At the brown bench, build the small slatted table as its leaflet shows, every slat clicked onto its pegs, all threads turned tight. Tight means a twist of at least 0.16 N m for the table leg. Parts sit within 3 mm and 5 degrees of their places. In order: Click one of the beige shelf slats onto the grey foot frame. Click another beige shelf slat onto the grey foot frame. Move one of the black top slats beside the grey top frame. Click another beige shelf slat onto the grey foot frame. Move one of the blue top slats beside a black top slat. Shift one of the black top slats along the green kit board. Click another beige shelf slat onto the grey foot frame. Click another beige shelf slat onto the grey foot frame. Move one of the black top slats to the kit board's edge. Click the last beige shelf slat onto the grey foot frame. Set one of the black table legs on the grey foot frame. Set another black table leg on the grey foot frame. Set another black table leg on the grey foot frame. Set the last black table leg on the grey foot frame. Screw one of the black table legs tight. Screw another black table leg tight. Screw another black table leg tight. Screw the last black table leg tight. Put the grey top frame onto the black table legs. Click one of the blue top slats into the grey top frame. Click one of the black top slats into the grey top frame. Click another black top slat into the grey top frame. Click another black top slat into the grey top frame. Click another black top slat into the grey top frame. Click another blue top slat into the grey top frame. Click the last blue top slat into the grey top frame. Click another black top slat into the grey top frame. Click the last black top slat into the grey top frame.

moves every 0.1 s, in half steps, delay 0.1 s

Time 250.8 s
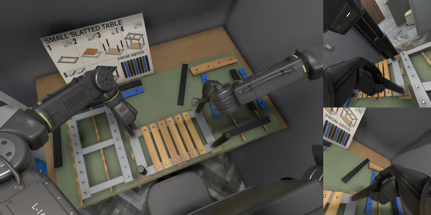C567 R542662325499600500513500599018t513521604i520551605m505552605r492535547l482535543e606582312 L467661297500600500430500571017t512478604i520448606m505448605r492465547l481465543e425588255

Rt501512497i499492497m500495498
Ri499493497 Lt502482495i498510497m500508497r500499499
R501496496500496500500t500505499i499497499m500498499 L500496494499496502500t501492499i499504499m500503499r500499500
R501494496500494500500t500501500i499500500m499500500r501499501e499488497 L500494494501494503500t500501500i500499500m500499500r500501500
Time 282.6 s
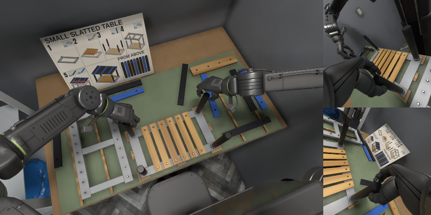C567 R542661325500600500419500559029t513519604i520560605m505559605r492533556l482533550e630589299 L467661298499600500400499497030t514483605i520440605m505441605r492466555l482467550e414587239

L501498498503476499500t499499500
hold
hold
L501498498500500500500
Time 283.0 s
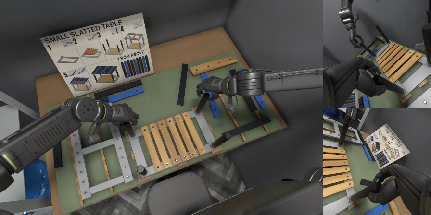C567 R542661325500600500419500559029t513519604i520560605m505559605r492533556l482533550e630589299 L467661298500600500404500472028t513481605i520440605m505441605r492466555l482467550e412586235

Lt500496500i500503500m500503500
L501500498500502500500t500494500i500505500m500505500
L500502500500504500500t500499500m500505500
L500502500500506500500i500505500m500505500
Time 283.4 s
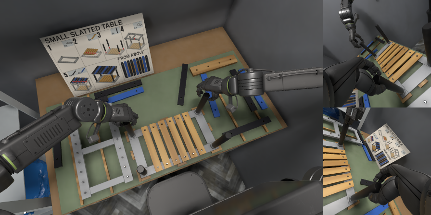C567 R542661325500600500419500559029t513519604i520560605m505559605r492533556l482533550e630589299 L467661298500600500404500473023t513479605i520444605m505444605r492466555l482467550e412586235

L500502500500506500500i500505500m500505500
L500500500500506500500i500505500m500501500
L501500498500510500500t500491498i499502499m500503498
L501500498500524500500t501479494i498507497m499507496r500500498l500500498
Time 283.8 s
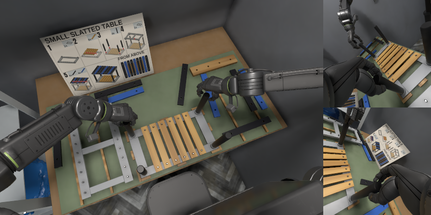C567 R542661325500600500419500559029t513519604i520560605m505559605r492533556l482533550e630589299 L467661298500600500403500476021t513481605i520448606m506447606r492466555l482467550e412586235

L501500498500538500500t502476493i498509497m499509496l501500498
L501498498500548500500t501478493i499509497r500500497l501500498e516512533
L503498497500554500500t501476492i499511496m500510496l501500498
L503498497500556500500t500474490i498514495m500511495r500500498
